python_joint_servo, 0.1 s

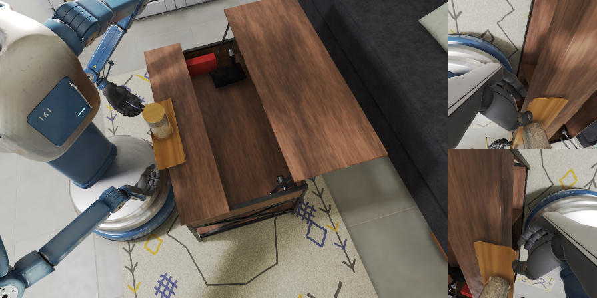R joints 23 42 -86 118 40 -41 150, 282 70 510, -19 95 -24, 15 -21 -96, 42, tips 21 35 177, 30 98 178, 5 99 178, -18 99 172, -39 102 155. L joints -34 60 -87 111 -80 -82 -50, -10 353 511, 99 5 -12, 12 0 99, 42, tips 21 -35 176, 30 -98 178, 6 -98 178, -18 -99 172, -39 -101 155. Torso joints 236. Camera 916 -209 1830, -27 36 -89, 87 49 -7
right.servo_j([0.409, 0.739, -1.509, 2.066, 0.703, -0.724, 2.609])
right.gripper.move(0.042)
right.move_thumb(0.021, 0.035, 0.177)
right.move_index(0.030, 0.098, 0.178)
right.move_middle(0.005, 0.099, 0.178)
right.move_ring(-0.018, 0.099, 0.172)
right.move_little(-0.039, 0.102, 0.155)
left.servo_j([-0.601, 1.049, -1.518, 1.940, -1.395, -1.432, -0.871])
left.gripper.move(0.042)
left.move_thumb(0.021, -0.035, 0.176)
left.move_index(0.030, -0.098, 0.178)
left.move_middle(0.006, -0.098, 0.178)
left.move_ring(-0.018, -0.099, 0.172)
left.move_little(-0.039, -0.101, 0.155)
torso.move(0.236)

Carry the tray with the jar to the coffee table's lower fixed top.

right.servo_j([0.436, 0.698, -1.511, 2.111, 0.737, -0.881, 2.667])
left.servo_j([-0.592, 1.113, -1.513, 2.077, -1.261, -1.357, -0.976])
left.move_middle(0.006, -0.099, 0.178)
